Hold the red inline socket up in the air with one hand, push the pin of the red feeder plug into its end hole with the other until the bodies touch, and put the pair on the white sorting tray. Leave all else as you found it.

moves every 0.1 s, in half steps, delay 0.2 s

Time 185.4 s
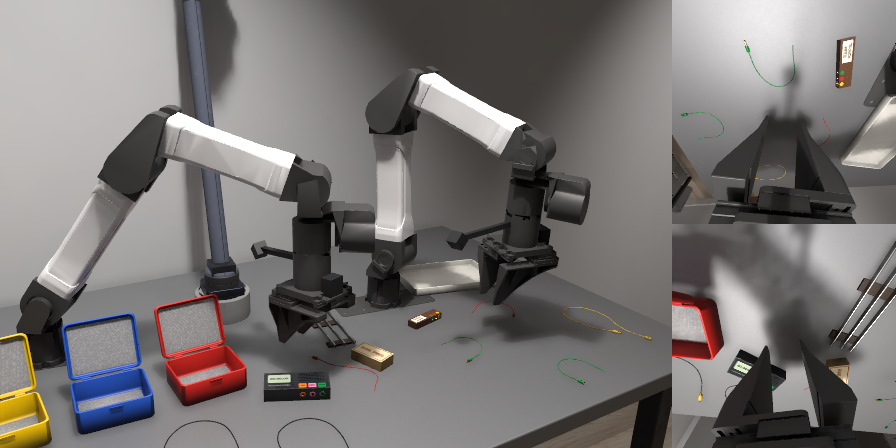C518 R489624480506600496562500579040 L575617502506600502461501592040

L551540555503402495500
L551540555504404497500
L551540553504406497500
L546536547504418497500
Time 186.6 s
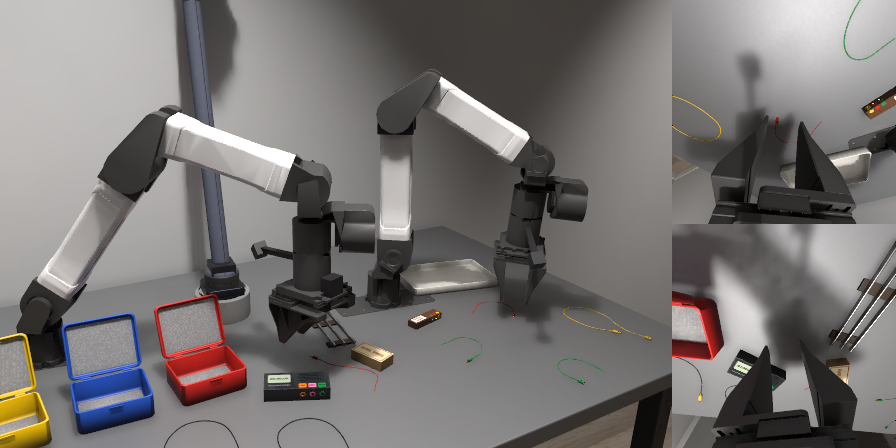C518 R489624480506600496562500579040 L589624516505600506404503528040

hold
hold
R512518502497496507481 L507530519504498499477
R529512505499492506500 L514544526504500497500
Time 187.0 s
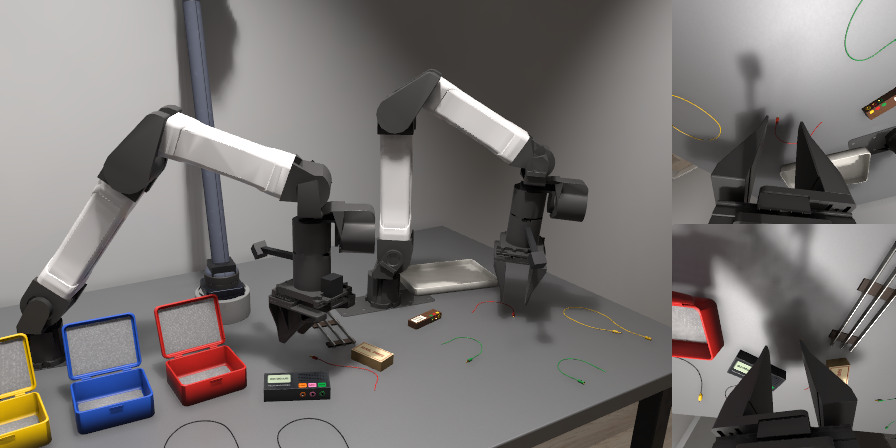C518 R489624480506600496562500579040 L589624516505600506404504527040

R548518510499490506500 L518554534503502495500
R555524513499488504500 L520554535
R534542513 L519546531503504493500
R510558511 L518536525
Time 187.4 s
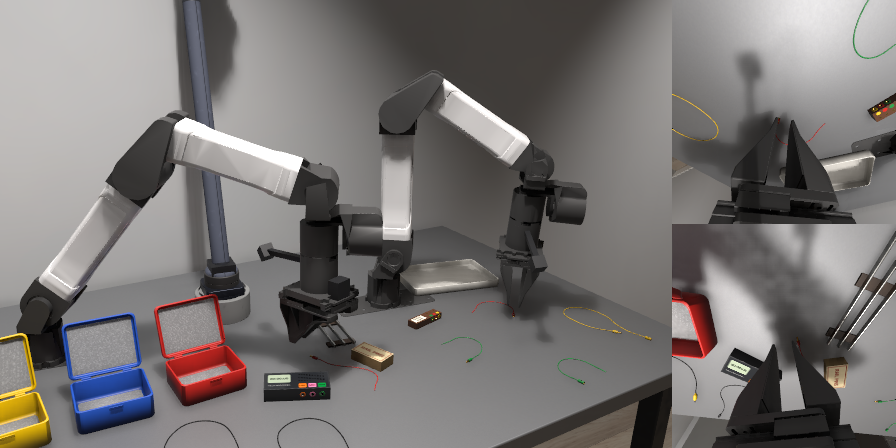C518 R494625480506600496561499579021 L590628519505600506403504526017

R493556505 L513528518503504493500
R492544503 L508520513
R494536503499494506500
hold
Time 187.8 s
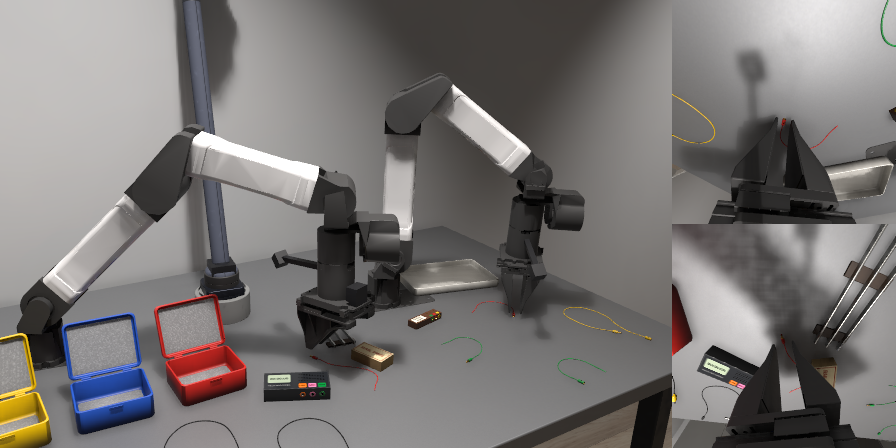C518 R497629482505600496559500581021 L592631521509599506404507526017

hold
R496528503
L497514509
hold
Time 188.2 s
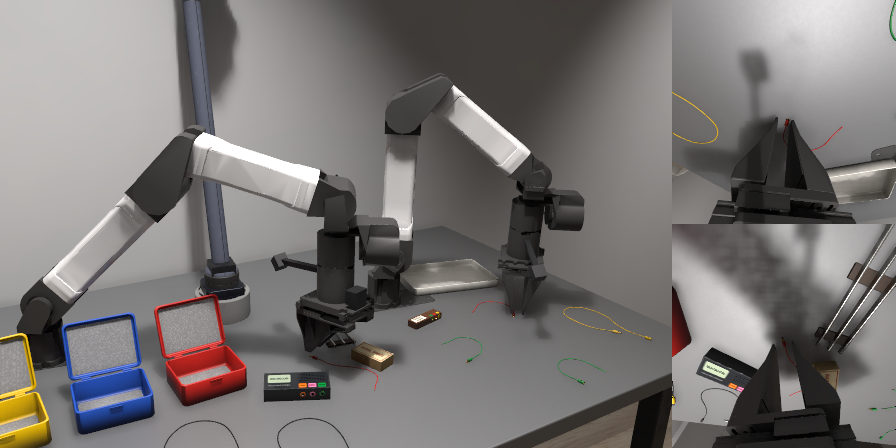C518 R497630482505600496559500581021 L592631521510599506404508527017

hold
R498522500499496504500 L497512509
R500520498496496503500
R505528493494494501500 L496518515
R511540490492492501500 L494526523
R514550486490490500500 L493532530
R516556483488490502500 L491536532503502504500
R512552484488490502500 L494530525
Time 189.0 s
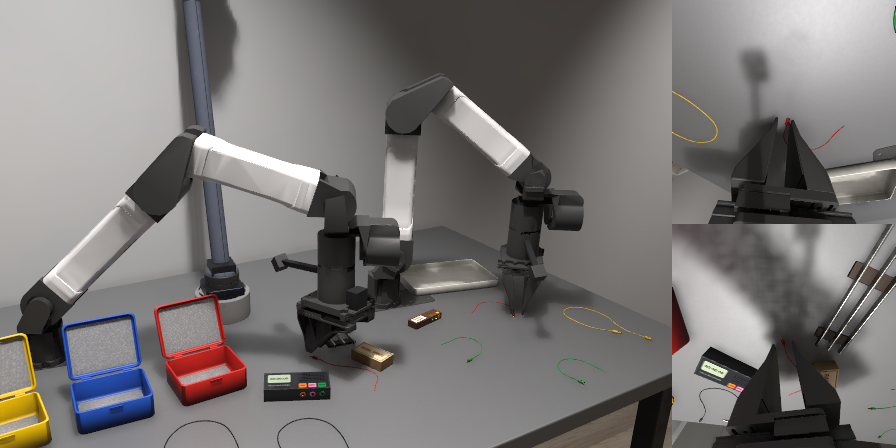C518 R498631481506600495558500581021 L592632523510599506404508526017

R508542489
L496524515
hold
hold
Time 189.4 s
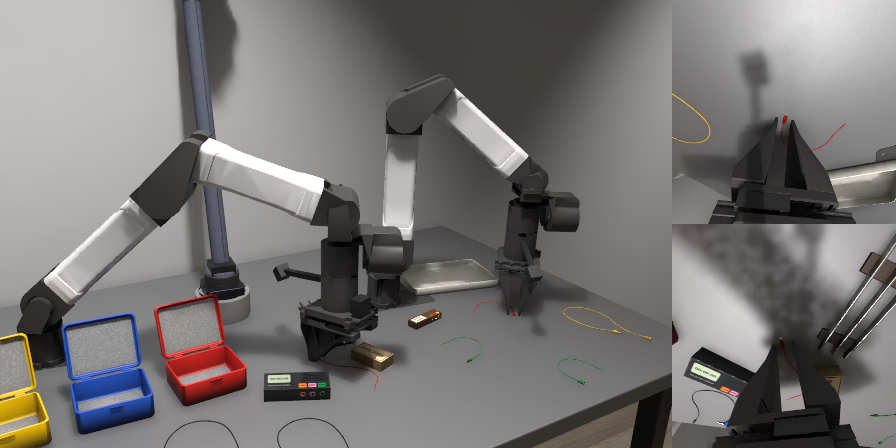C518 R499633480506600494557502582021 L592633525510599505404508527017

hold
hold
L496524515507500503500
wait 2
R505506495496498499500
R506484499497502494500
R508478497495504495500
R507476495493506493500
hold
R507482493
R503502493494504499500
R497522494493504505500
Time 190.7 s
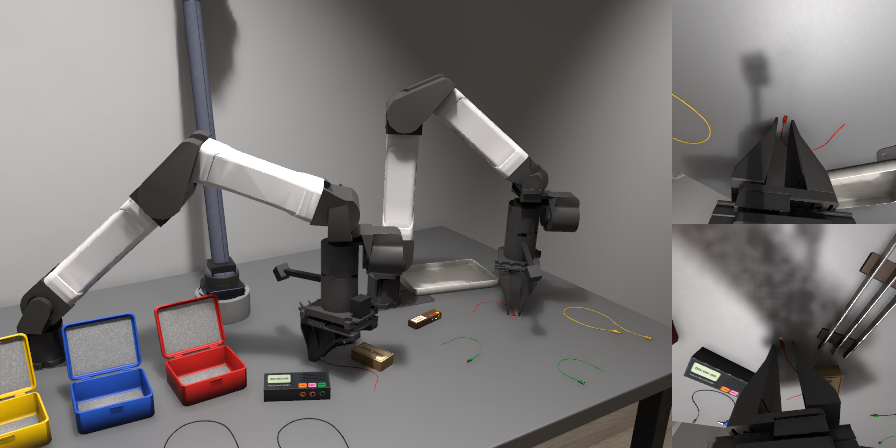C518 R499633480506600493557502582021 L592633525510599505404508527017

R495526493
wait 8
R497524492493504505479 L496524515507500503483
hold
R495524493
hold
hold
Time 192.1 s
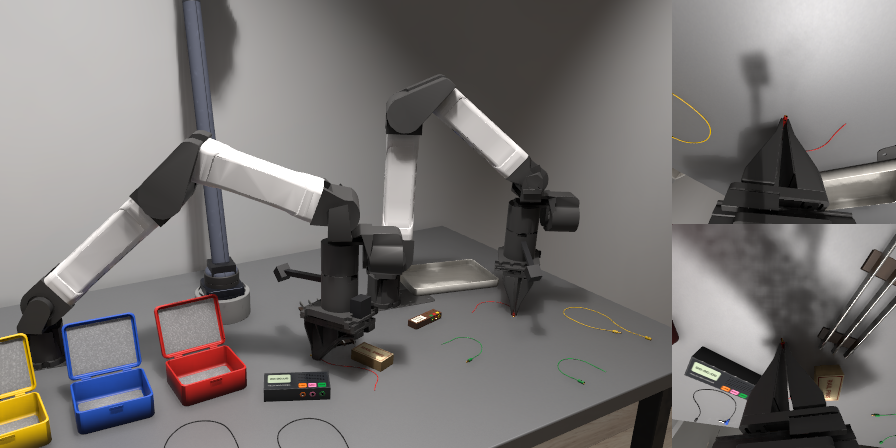C518 R499633480506600492557503582004 L592633525510599505404508527004

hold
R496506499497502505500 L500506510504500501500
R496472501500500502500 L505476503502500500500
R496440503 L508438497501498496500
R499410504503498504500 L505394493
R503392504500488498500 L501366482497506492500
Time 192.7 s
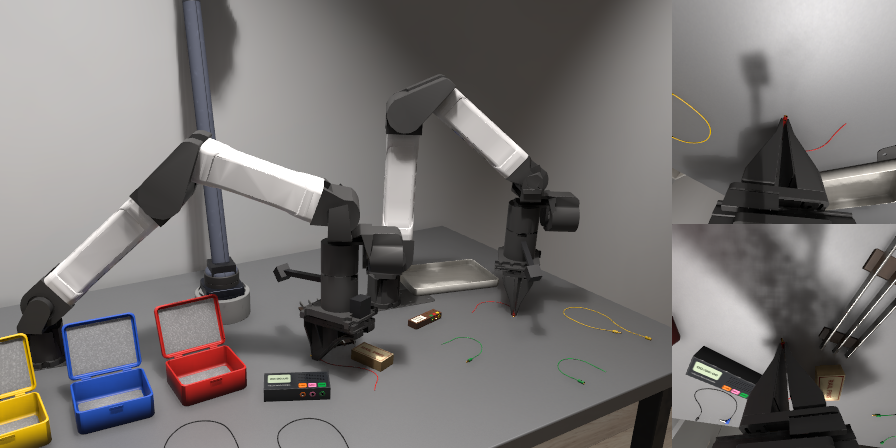C518 R498632480505600492557504582004 L592632524509600504404507527004

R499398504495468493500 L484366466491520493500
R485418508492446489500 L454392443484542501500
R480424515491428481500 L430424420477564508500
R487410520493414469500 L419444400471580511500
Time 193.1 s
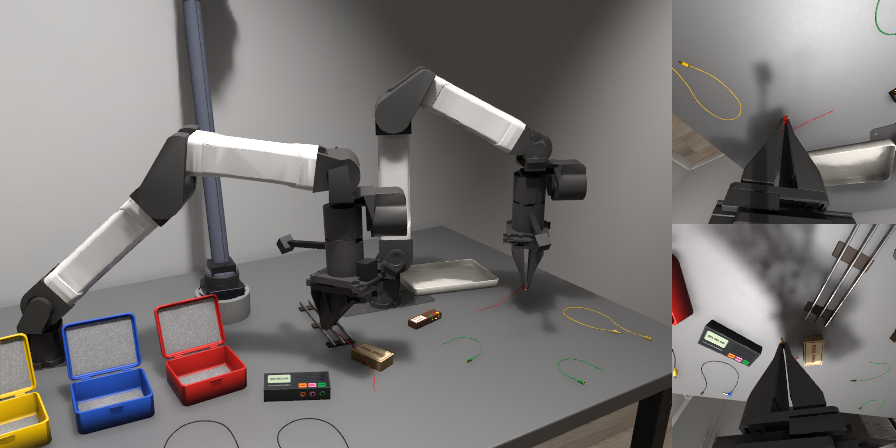C518 R502619480511599492552501586004 L594615521517599502407515532005

R501404520493408459500 L419446389469588509500
R517412518494404452500 L425446387466590505500
R525430516492402453500 L427446388464592506500
R525448514487402456500 L426454394463590508500
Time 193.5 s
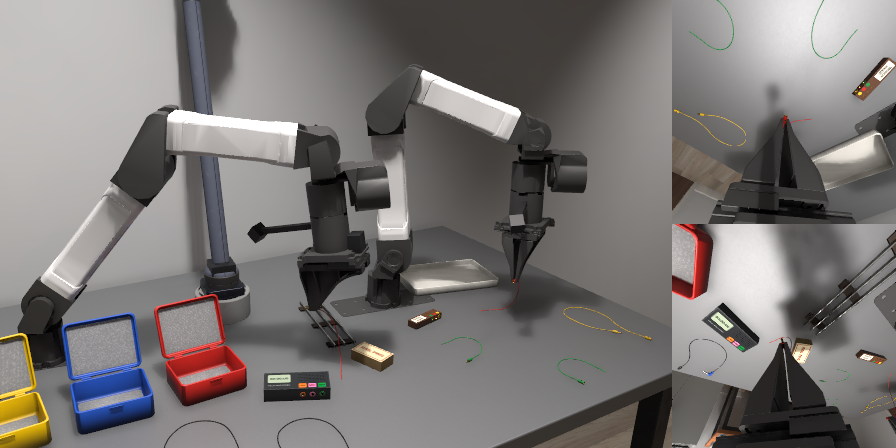C518 R498608482524597495518501598004 L584610508508599488423514562004

R526458512477406455500 L423462401463590510500
R524458512472408452500 L418472406463588512500
R525456518471408448500 L415476410461588512500
R526452524471408446500 L411478415459586509500
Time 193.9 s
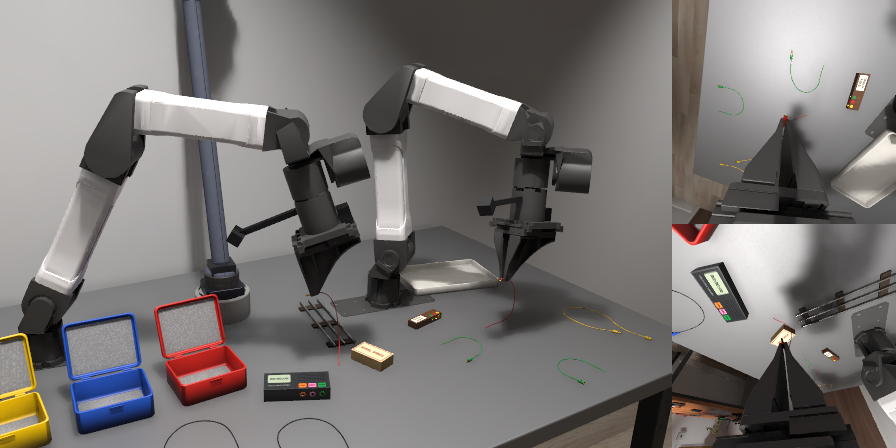C518 R498605482539592500479509597004 L574605493497596472454523586004

R530450525471408444500 L413480423455586507500
R528452526468410442500 L411484427452584506500
R527452526466410443500 L410488431452584506500
R520448525460414442500 L409486436452584506500
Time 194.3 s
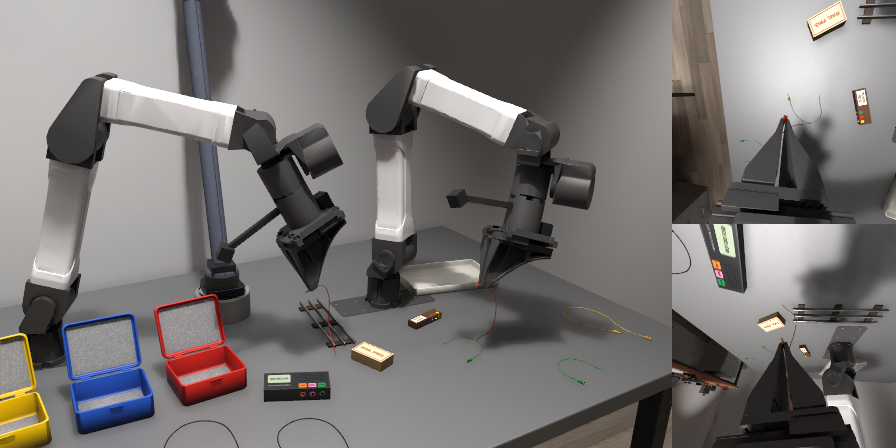C518 R498602484555583507447528580004 L561603482480590462489537592004

R518442521454420439500 L408478442452584504500
R514434526449424435500 L405474451451582508500
R509430533449426433500 L396472460449580512500
R506428536449426433500 L391470467448578517500
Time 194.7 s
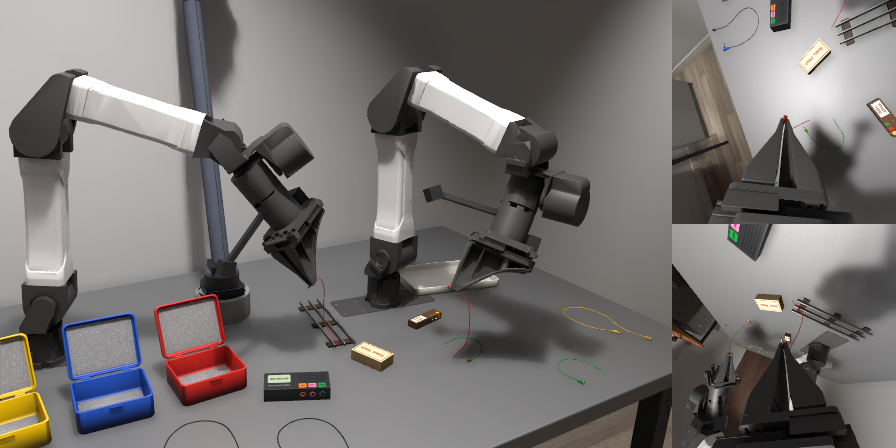C518 R497599485567573514433553551004 L547602475461582457522553582004

R506428536448428431500 L390466471446576519500
R509432529449432435500 L391458475444574519500
R516436522452438439500 L393452477440574518500
R534450513459448450500 L397448478438572518500
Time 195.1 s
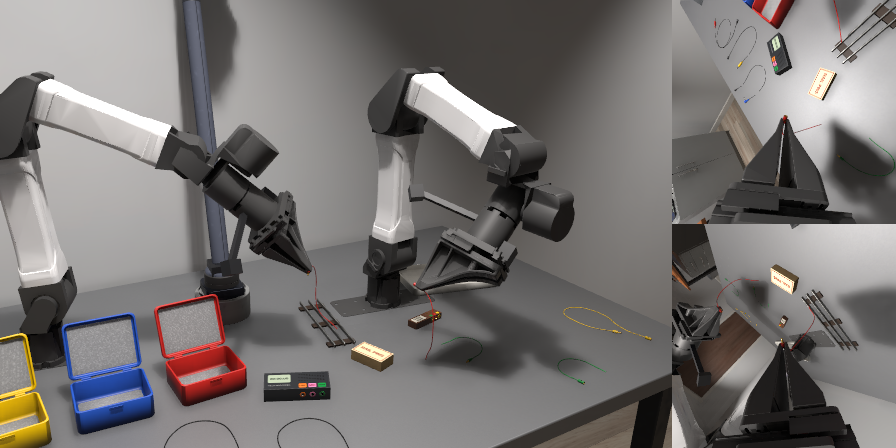C518 R495594488579558521439577516004 L531599471441570459545570556004

R558468505 L401446477438572518500
R562482498482476475500 L406452485442564515500
R553496500 L410466496452548514500
R537502504 L418482509465532512500
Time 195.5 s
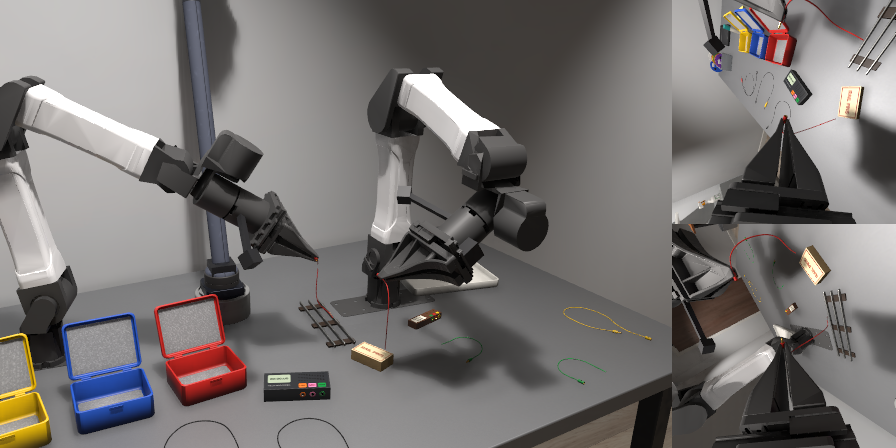C518 R500589488584548527452588494004 L516593468424556466553583518004

L432498515475518508500
L448506517
hold
hold
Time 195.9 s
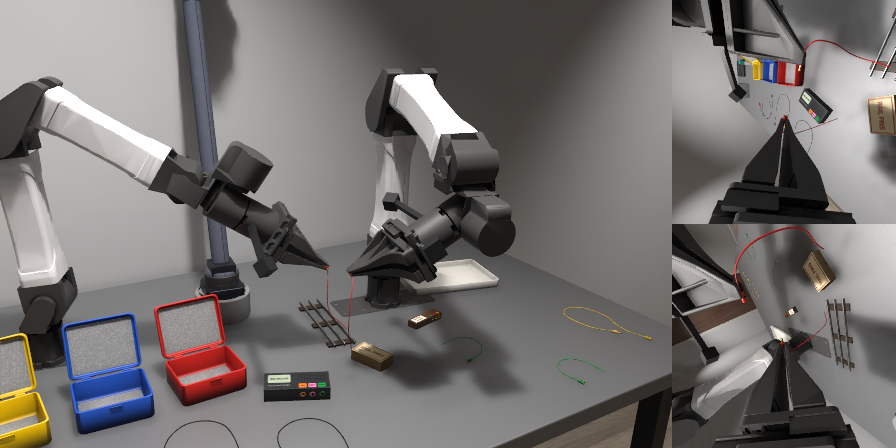C518 R502593488583549528452587490004 L506593471418550472551586501004

L493494493
hold
hold
R516478501501496492500
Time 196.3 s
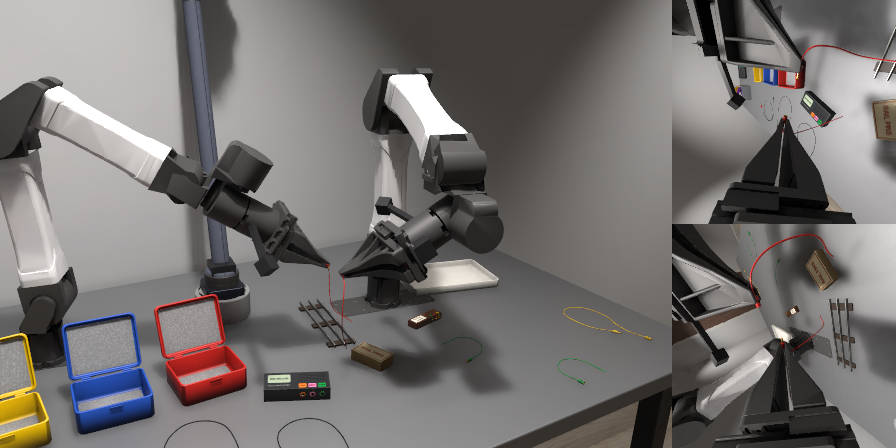C518 R502592488583548528452587490004 L505593471418549471552586499004

hold
hold
hold
R517478503
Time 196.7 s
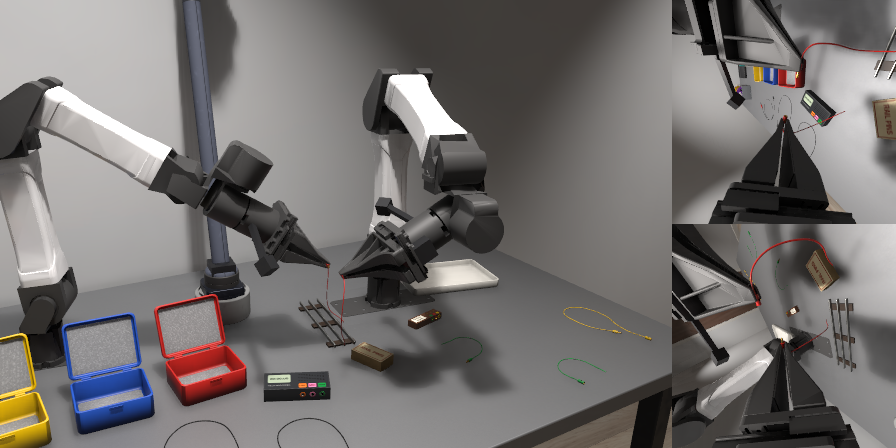C518 R502592488583548529452587490004 L505593470418549470552586499004

hold
hold
hold
hold
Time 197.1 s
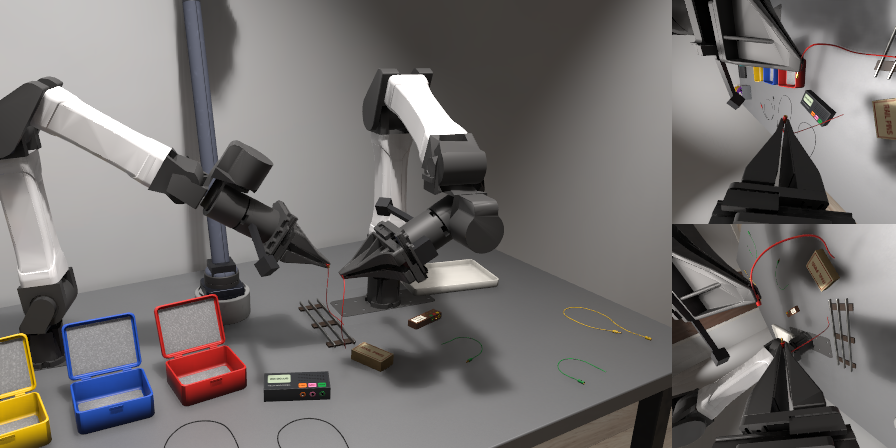C518 R502592488583548529452587490004 L505593470418549470552586499004

hold
hold
hold
hold
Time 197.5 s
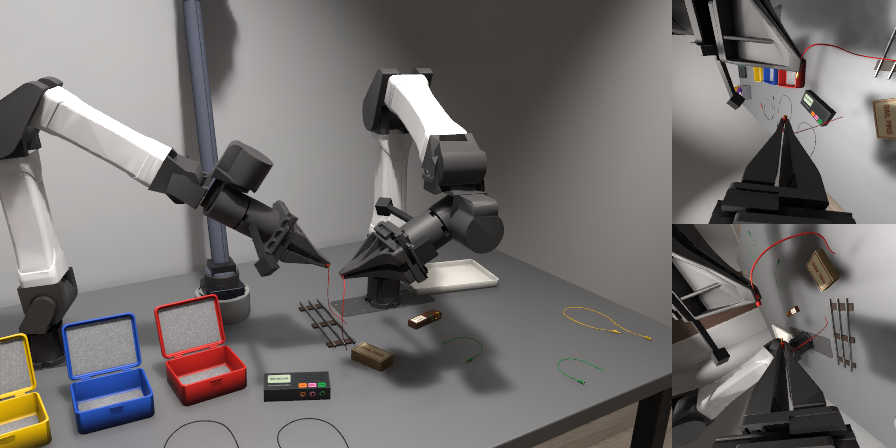C518 R502592488583548529453587490004 L505593470418549470552586499004

hold
hold
hold
hold
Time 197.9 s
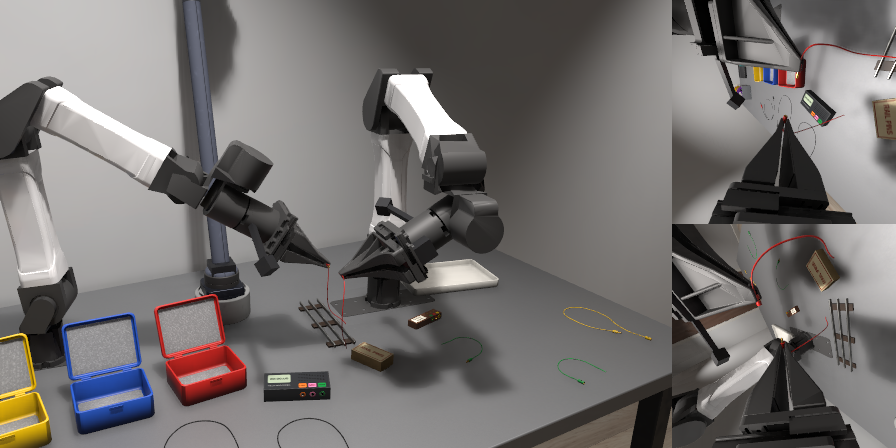C518 R502592488583548529453587490004 L505593470418549470552586499004

R517486491499496496500
R519492481498496500500
R523490468
R525488466496498503500
R522490470
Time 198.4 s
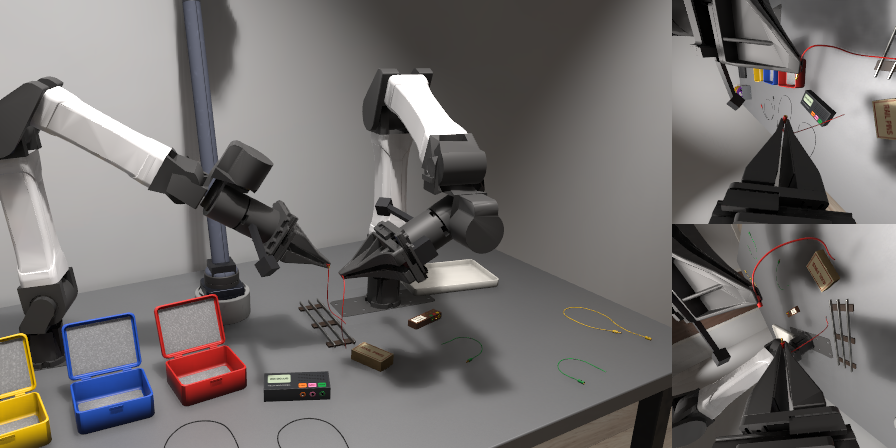C518 R503592486583548528453588490004 L505593470418549470552586499004

R517492477496496503500
R514496484
R512500488
R511500492
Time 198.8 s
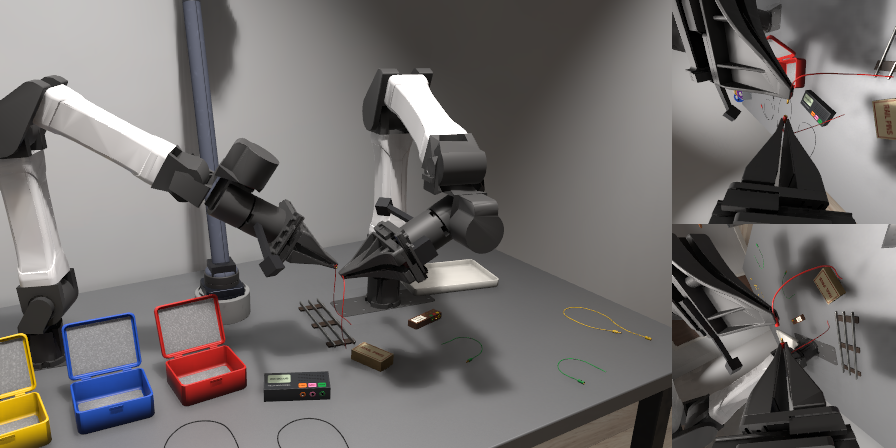C518 R505590481584548527453588490004 L505593470418549470552586499004

hold
hold
hold
hold
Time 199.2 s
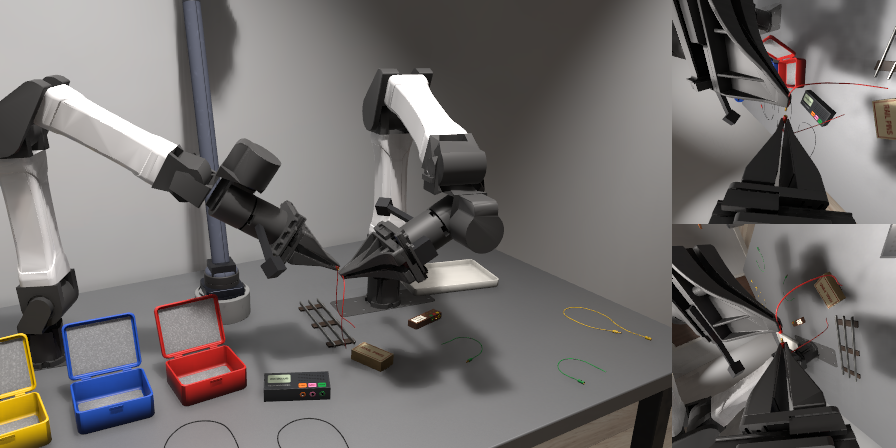C518 R506590479583548527453587489004 L505593470418549470552586499004

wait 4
R506496501500496500500 L493494505501500504500
R505492503 L493494509503500504500
L492494513505500505500
R505492505502496498500 L492494515509500505500
L491494520
R505492507502494500500 L491492520511500506500
hold
hold
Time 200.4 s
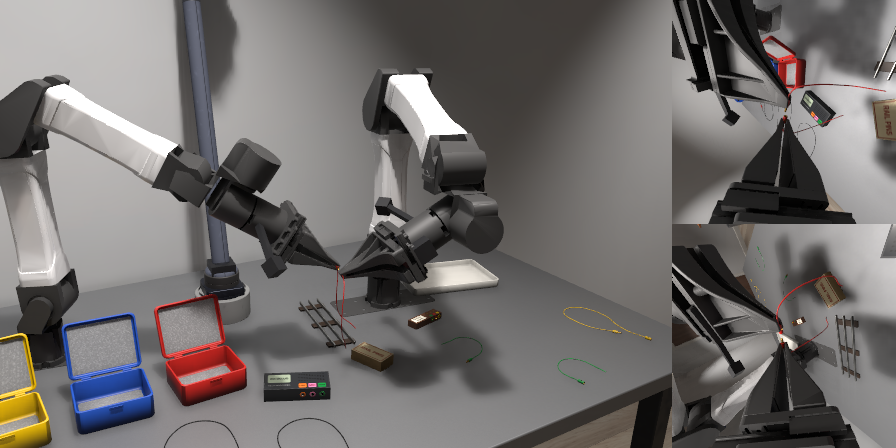C518 R506590479583548527453587489004 L504593471418549471551586500004

hold
L494494511
L494494511
hold
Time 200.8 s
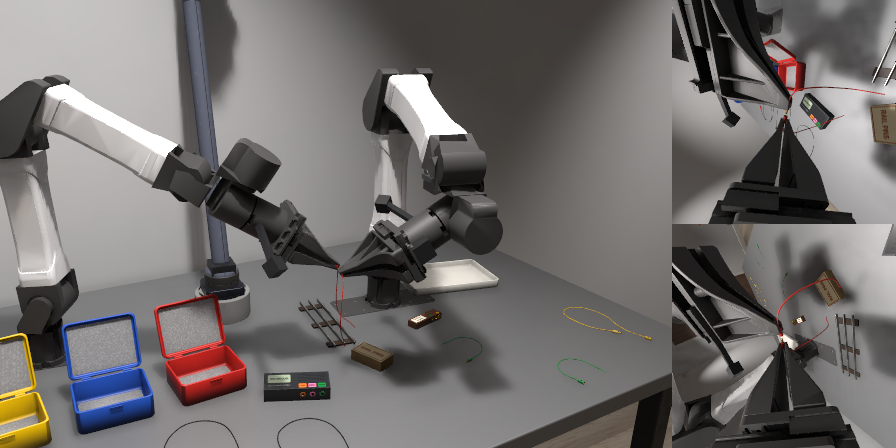C518 R506590480583548528453587489004 L504593472418549472551586502004

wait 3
L495496509503500504500
R504492501500498498500 L497496509500502502500
L496496511
L496496515
L495496517500504502500
R504492499 L495496519
R505492493498502498500 L492496524505504503500
R505490483498506498500 L490496526507504505500
R506488475495508497500 L489496530511504504500
R507488468493512497500 L487496532513504506500
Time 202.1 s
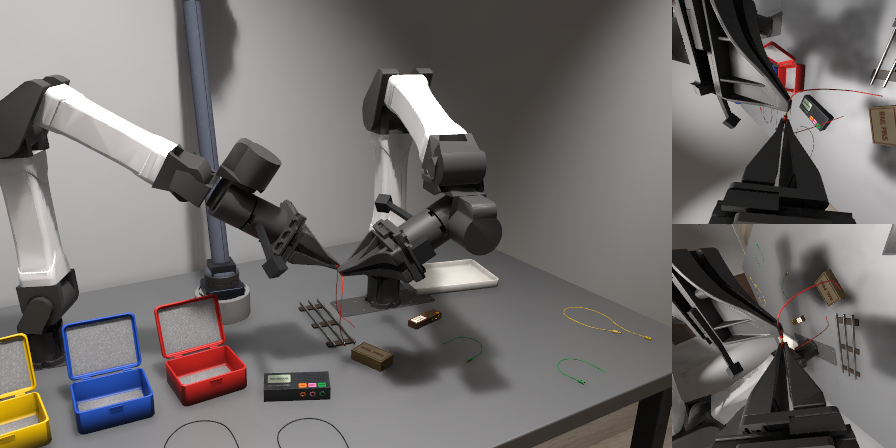C518 R506590480583548528453587489004 L504593473417549473551586501004

R507488466 L489496532
L489496532
hold
hold
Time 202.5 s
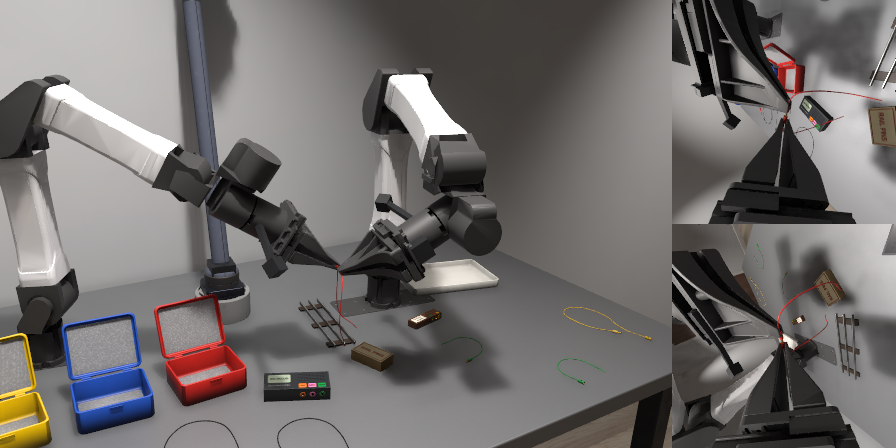C518 R506590480583549527453587489004 L504593473417549474551586502004

hold
R507488468
hold
hold
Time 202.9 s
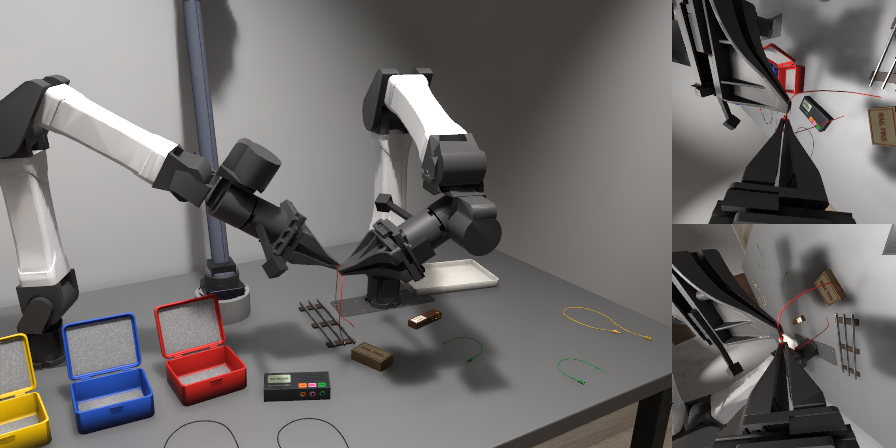C518 R506590479583549527453587489004 L504593473417549474551586502004

R508482450491520495500 L488496536519502505500
R507476432489528494500 L485498543525502506500
R506474414487536492500 L482498552532502507500
R503470396482542491500 L480496562536502508500
R503466380480550489500 L477494571542504509500
R502464364478556489500 L474494579548504510500
R500462348476562488500 L470492588553504512500
R498460336474568488500 L469490596557504513500
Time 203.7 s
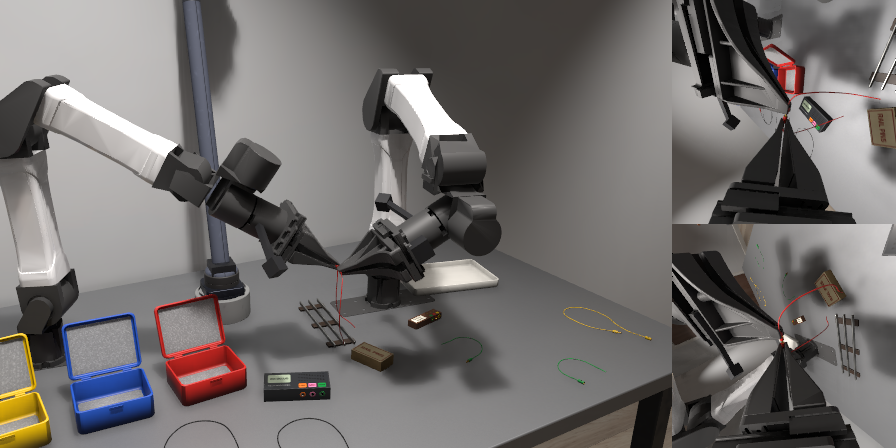C518 R506590479583549526452587489004 L504593474417549474551586503004

R498460336 L469490594557504513500
R498460338474566488500
hold
R499460344 L470492590555504511500
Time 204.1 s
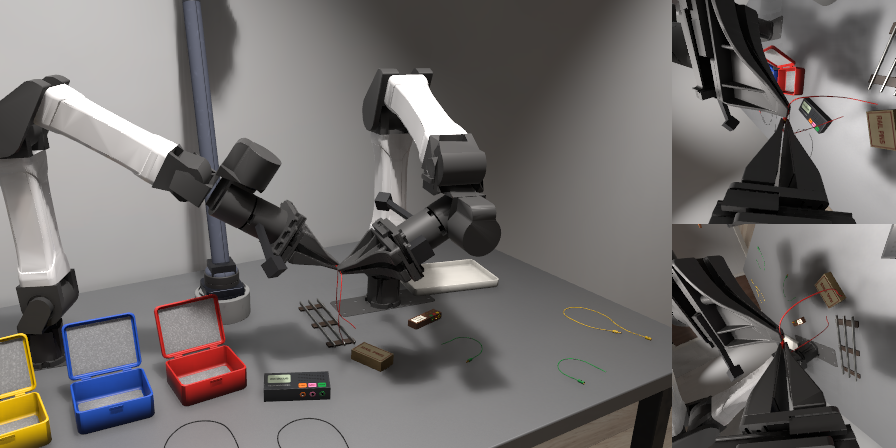C518 R506590478584549525452587489004 L503593474417549475550586503004

R500464360476558488500 L477496573544504509500
R503466378480550489500 L484500551532502507500
R503470396482542491500 L491500532519502505500
R505474416487534492500 L496500513509500503500
R504478447491522493500 L500500500500500500500
R503482479497510494500 L504500489494498499500
R501486504501498496500 L504500489493498497500
R498488525506490497500
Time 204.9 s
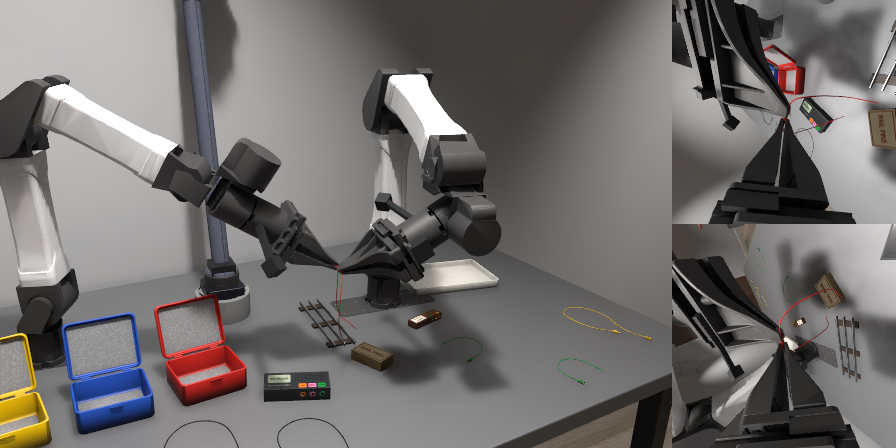C518 R506589478584548525453587489004 L504593473417549474550586502004

R498490527506488499500 L500502500498500498500
L499502504502500500500
R499488508502494498500 L497502507504500499500
R499488496502500498500
R501486494
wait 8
R500486498500500498516
hold
hold
hold
R490484500
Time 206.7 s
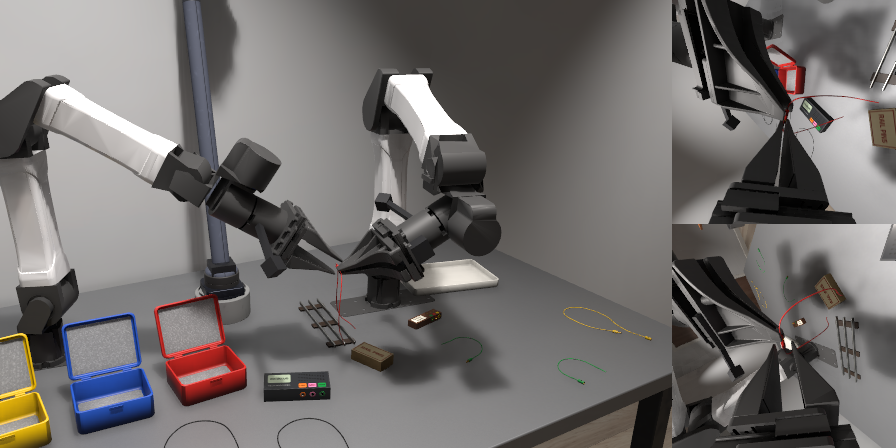C518 R506589479584548526453587489020 L504593473417549474550586502004

R472478501
R452468502
R432456503500502500500
R418444505500504500500 L511498504501496496500
R414434508502504502500 L535492504498490488500
R417440511502504502500 L567488503497478480500
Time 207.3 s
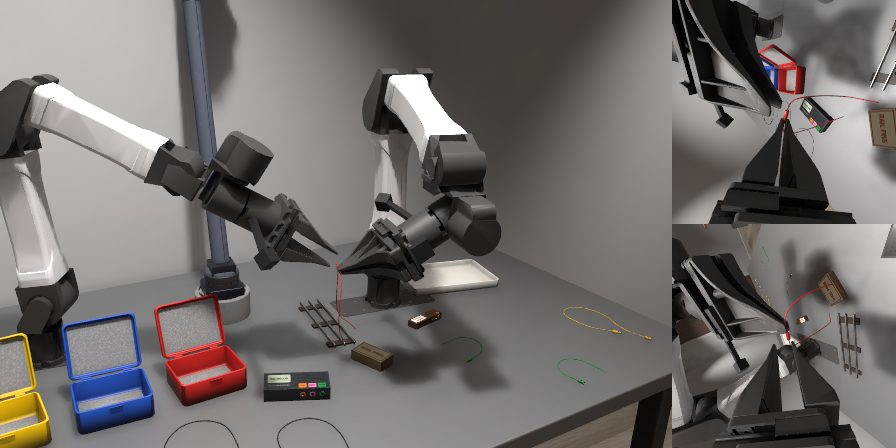C518 R501583479585545526456589489020 L504593473417549474550586502004

R425460510 L602486504499466472500
R442478505 L629482506500458464500
L644482511503454459500
R477506496500506510500 L648488523507452458500
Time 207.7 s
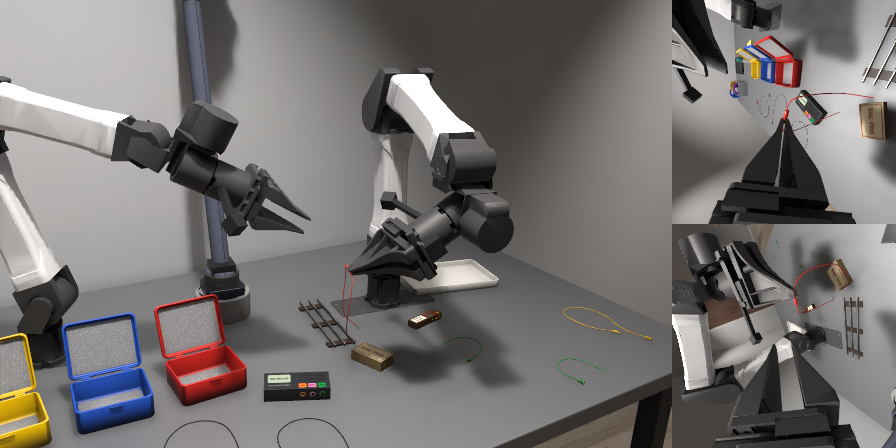C518 R491572482587542527460591489020 L513593472423553464554584509004

L650492537511450458500
L644496552518450461500
L640500563525450466500
L632502576529452469500
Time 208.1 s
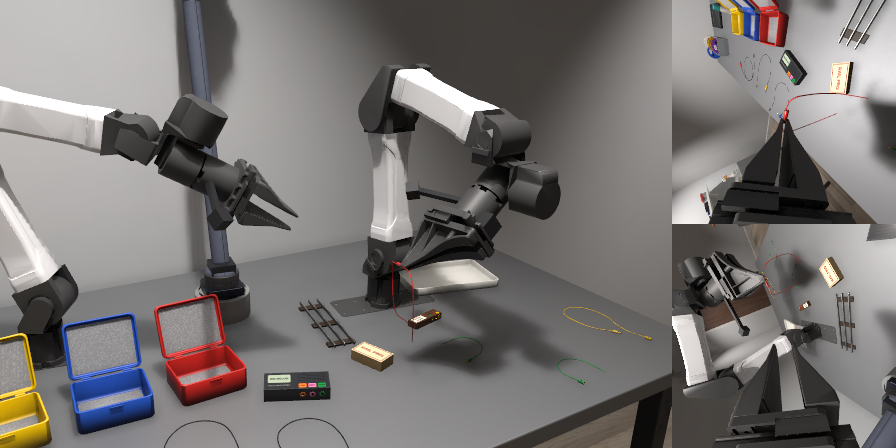C518 R489573481585545526456589489020 L536591473445565447562574527004

L624504591532452473500
L617504607534452474500
L609498620534452472500
L596496632534454474500
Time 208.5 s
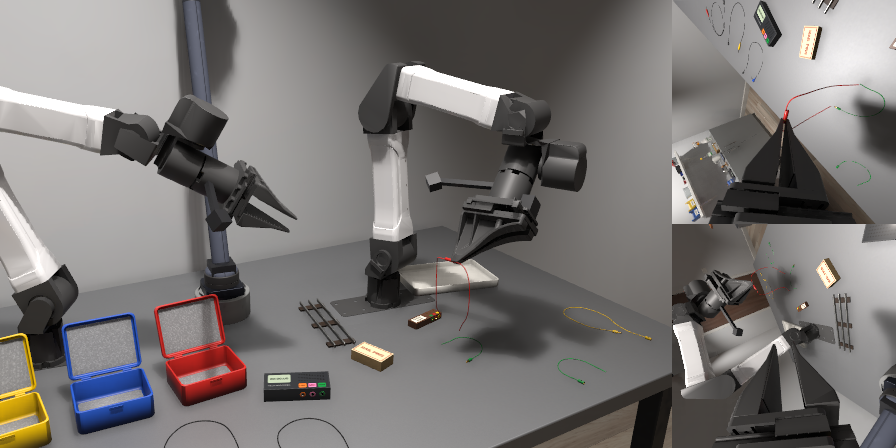C518 R488574481585546526455589489020 L557592482471577443560561552004

L584498642537454480500
L567498649540456485500
L551494652541456487500
L537490654541456487500
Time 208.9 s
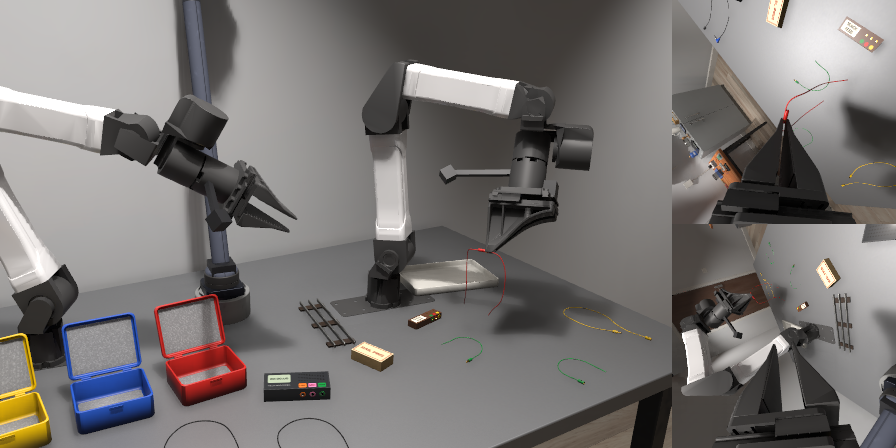C518 R488574481585546526455589489020 L573593500493586449547548574004

L527488656542454483500
L516490660542454483500
L504494665545454489500
L486502666544454497500
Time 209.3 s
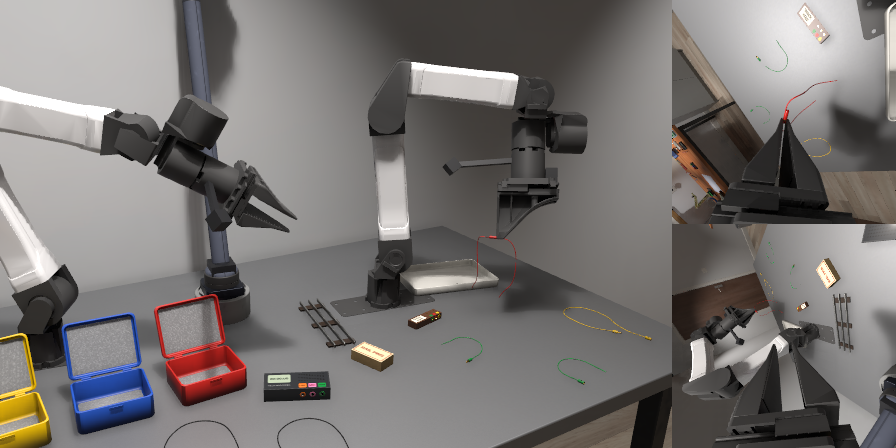C518 R488574481585546526455589489020 L581594521509593464527533591004

L465510662543454505500
L446514657542452509500
L433522651542448511500
L433542634538454512500
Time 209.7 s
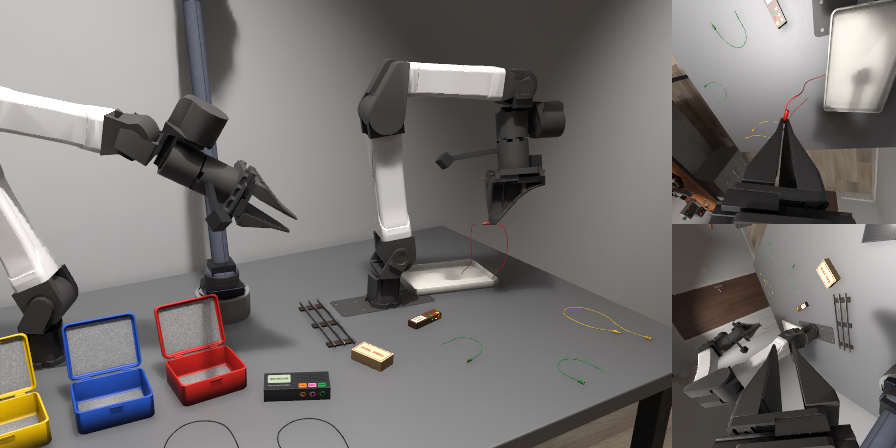C518 R488573481585546526455589489020 L581594544518597484502516599004

L446570614534468509500
L463604585525484506500
L480630554515496506500
L498630535512502502500
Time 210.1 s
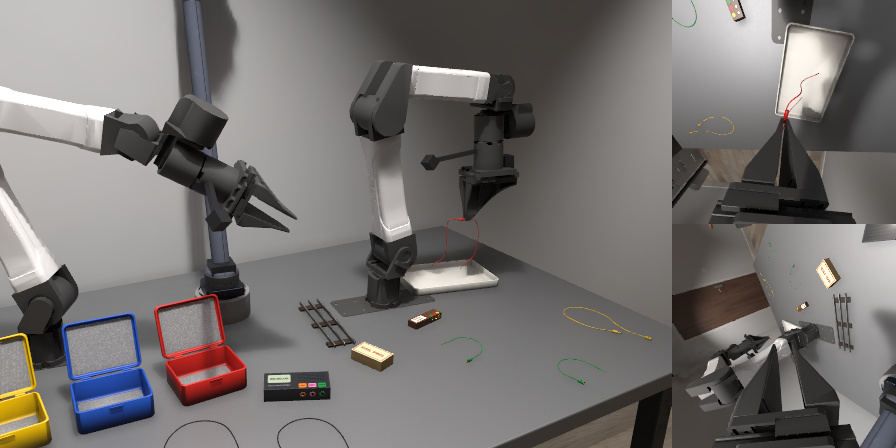C518 R488573481585546526455589489020 L571601561512599501477502597004

L510608527
L518580525511504494500
L518550525
hold
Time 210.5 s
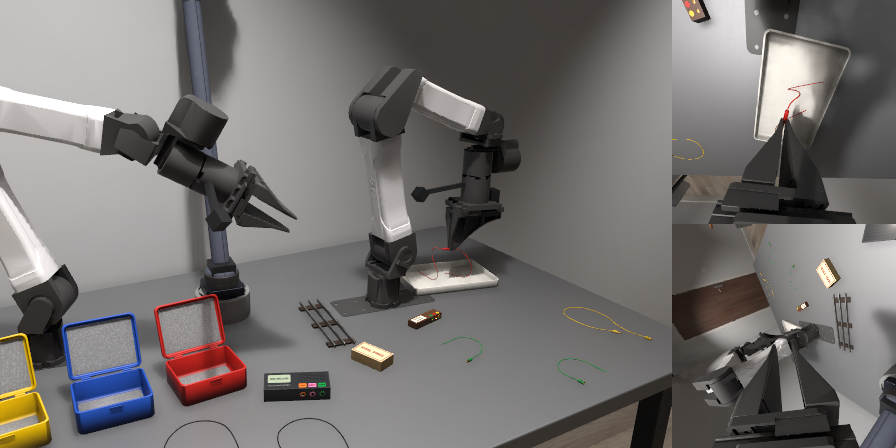C518 R488573481585546526456589489020 L568618564508600502476500597004

L511516518
hold
hold
hold
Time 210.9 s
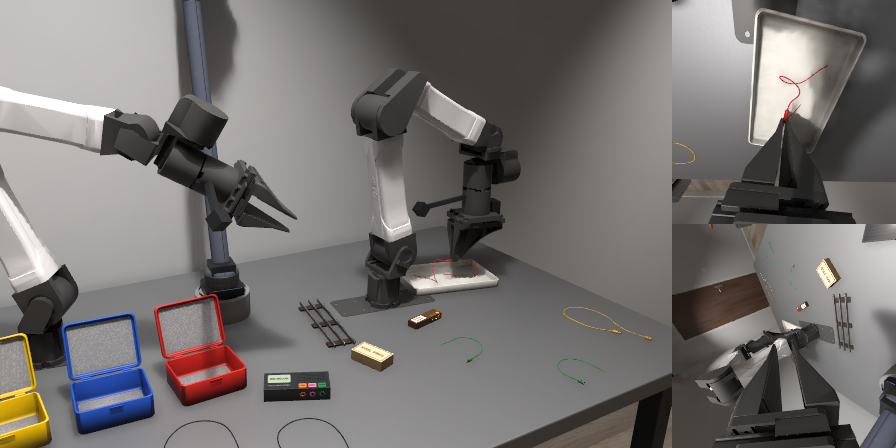C518 R488573481585546526456589489020 L570621565512599505476498597004

L494532501499502506500
L493550495497500507500
L495568495
L498572498
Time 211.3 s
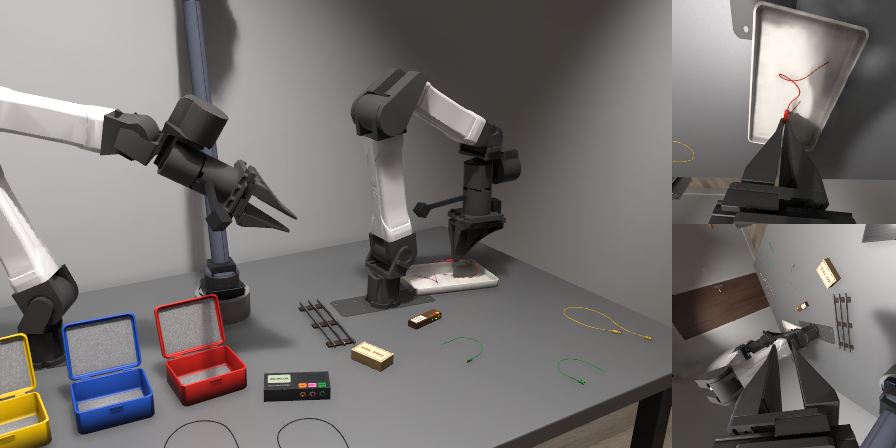C518 R488573481585546526456589489020 L570622566512599505476498597004

L505564503
L509554509
hold
hold
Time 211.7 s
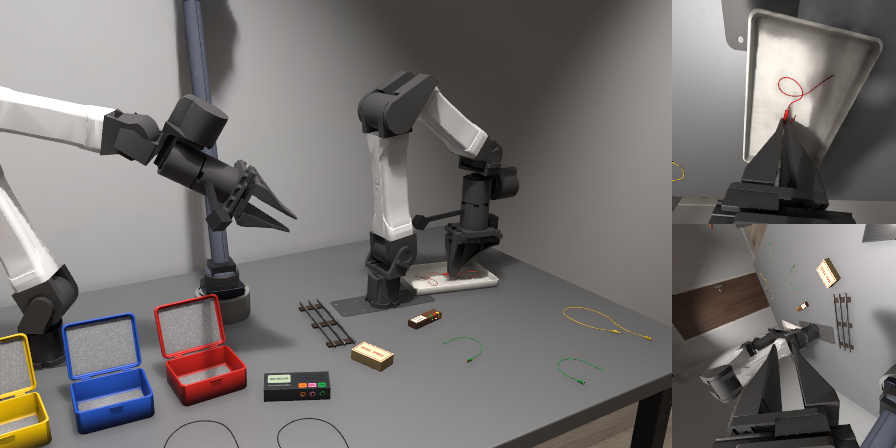C518 R488573481585546526456589489020 L568631564508600502476500597004

L507522507
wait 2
L507502505
L507486505501500496511
L507482505
L505482505
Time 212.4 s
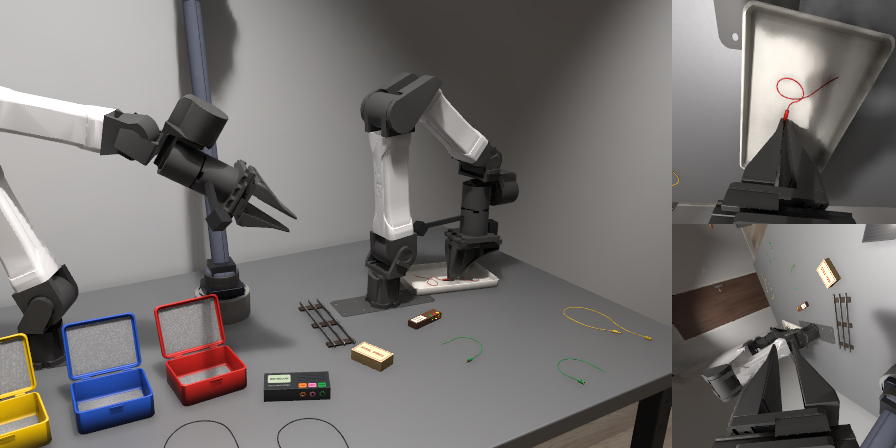C518 R488573481585546526456589489020 L569632564508600502476500597013

hold
L507482505
L507466507
L507444507505502495500
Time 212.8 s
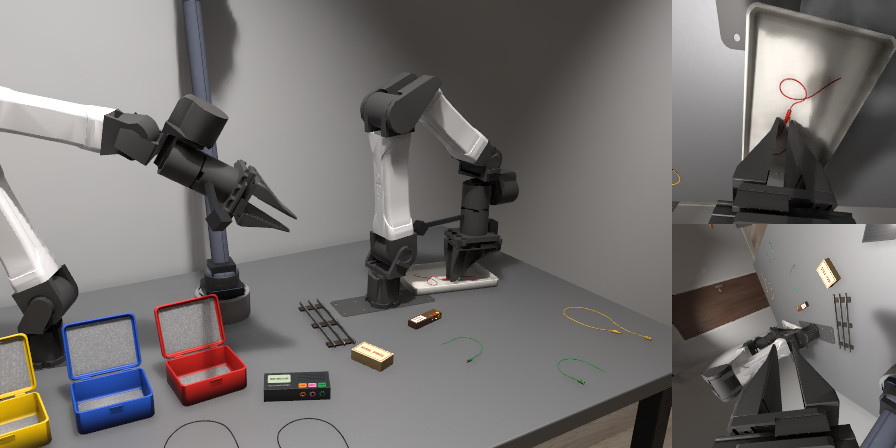C518 R488573481585546526456589489020 L568632564508600502476500597015

L505414507
R494490499 L503388506
L496368501
L485362496
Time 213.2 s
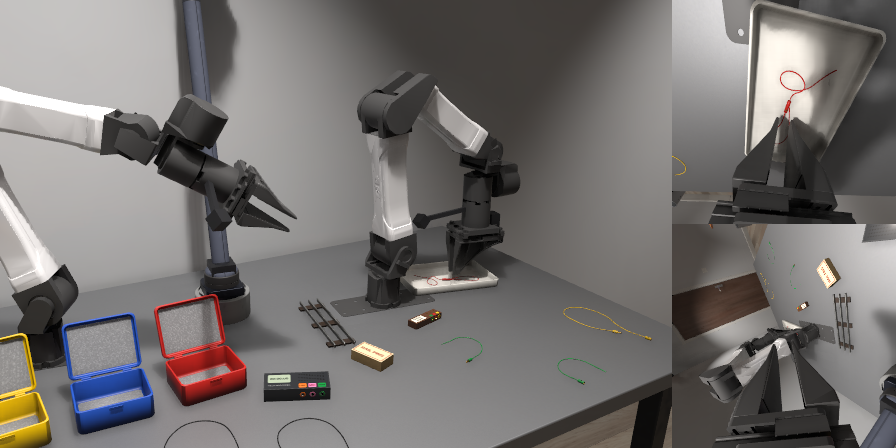C518 R488573481585546526456589489020 L571624566511599504476499597015

L478378489
L469404485
L467438483
hold
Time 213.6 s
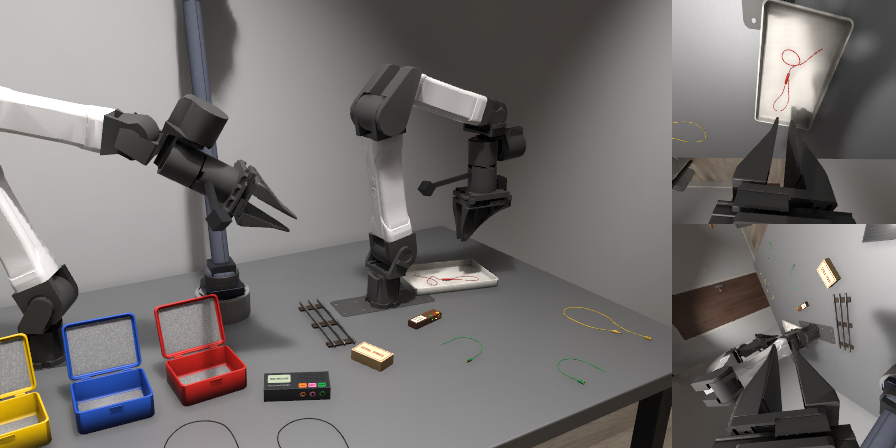C518 R488573481585546526456589489020 L572607567514599506476498597015

hold
hold
L492482501
hold
